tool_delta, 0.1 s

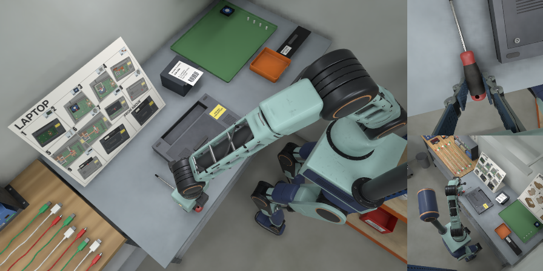R -33 860 188, 0 100 1, 61 -1 79, 32. Base. Camera 884, 0 89 45, 100 0 0

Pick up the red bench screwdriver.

R500500500500500500468 B500500500
